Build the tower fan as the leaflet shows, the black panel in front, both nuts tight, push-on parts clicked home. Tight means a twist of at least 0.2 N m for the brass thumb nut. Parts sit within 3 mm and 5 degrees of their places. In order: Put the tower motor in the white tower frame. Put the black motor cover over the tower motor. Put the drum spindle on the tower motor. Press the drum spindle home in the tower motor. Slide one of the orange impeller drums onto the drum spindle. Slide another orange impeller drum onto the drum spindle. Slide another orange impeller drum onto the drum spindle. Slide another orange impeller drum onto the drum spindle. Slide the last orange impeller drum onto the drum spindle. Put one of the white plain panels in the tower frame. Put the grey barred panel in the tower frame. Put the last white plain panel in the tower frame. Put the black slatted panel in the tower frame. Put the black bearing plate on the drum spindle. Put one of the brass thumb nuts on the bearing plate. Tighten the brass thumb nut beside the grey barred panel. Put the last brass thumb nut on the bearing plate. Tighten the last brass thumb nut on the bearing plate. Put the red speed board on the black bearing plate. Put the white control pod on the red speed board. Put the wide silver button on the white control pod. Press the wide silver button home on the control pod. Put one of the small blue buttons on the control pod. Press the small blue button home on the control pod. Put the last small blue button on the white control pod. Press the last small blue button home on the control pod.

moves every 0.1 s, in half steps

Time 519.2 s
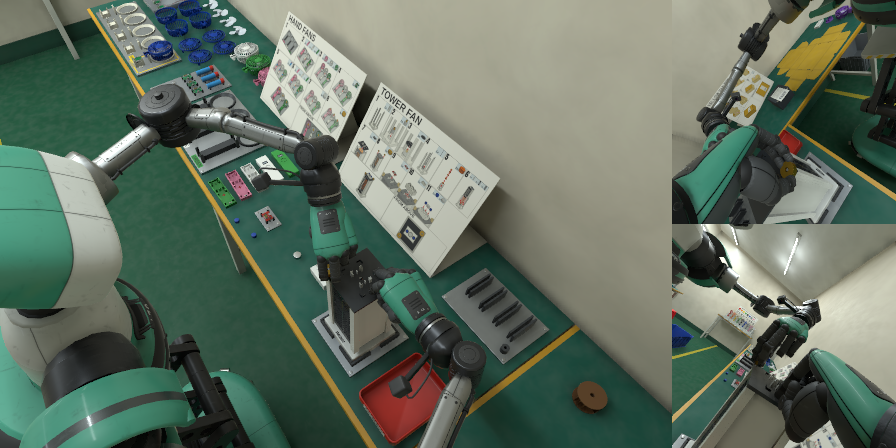C552 R508686355461570559461429559000t521544580i518544623m506543575r490540566l478539559e492663246 L487684366501600500489500599016t514469624i524438625m506438626r490458557l478460552e414643427

L498500499500596500500m500507497r499499499l500499499e570510436
Ri503489495 L500500500502594501500
L502500501502582501500
Ri502489495 L502502504502566501500
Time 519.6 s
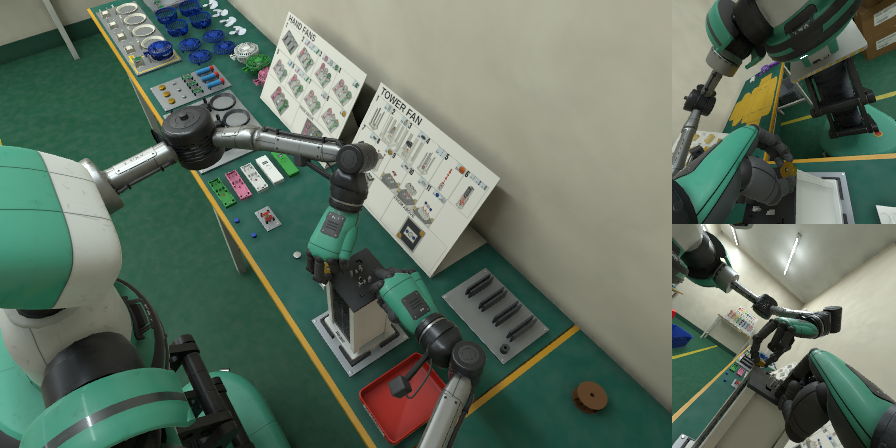C552 R508686355461570559462429559000t521544580i518545624m506543575r490540566l478539559e492663246 L487684366502600499554500584016t514469624i524438625m506438625r490457556l478459551e426645414

Ri502490495 L501502503502538501500
Ri502490495 L502502501503514502500
Lt501491497i499504499m500505498r500499500l500499500
Ri502487494
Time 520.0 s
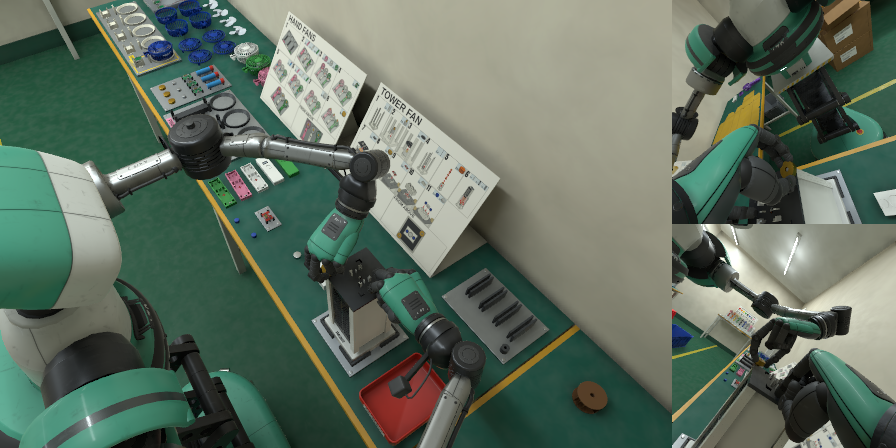C552 R508687355461570559462429559000t521544580i518547624m506543575r490540566l478539559e492663246 L487684367501600499568500574016t515469624i524438625m506438625r490457556l478459551e430645409

R502512497
L500500500500500500500
Ri503486494 L500500500500498500500t500495499i499502499m500503499e498492503
L500500500502492501500t500499500i500501500m500501500
